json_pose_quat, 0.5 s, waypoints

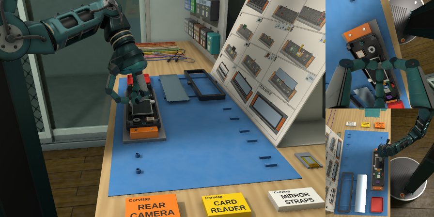R 223 192 68, 1 0 -100, -94 35 -1, 9, tips 0 -13 136, 11 7 137, -11 6 136. Base. Camera 594 -423 370, -37 83 -41, 92 40 -2
{"arm": {"position": [0.223, 0.192, 0.068], "rotation": [0.003, -0.569, 0.822, -0.004], "gripper": 0.009, "thumb": [0.000, -0.013, 0.136], "index": [0.011, 0.007, 0.137], "middle": [-0.011, 0.006, 0.136]}, "base": [0.000, 0.000, 0.000]}

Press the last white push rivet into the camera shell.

{"arm": {"position": [0.208, 0.206, 0.050], "rotation": [0.001, -0.573, 0.820, 0.000], "gripper": 0.000, "thumb": [0.000, -0.010, 0.134], "index": [0.007, 0.005, 0.134], "middle": [-0.009, 0.005, 0.135]}}
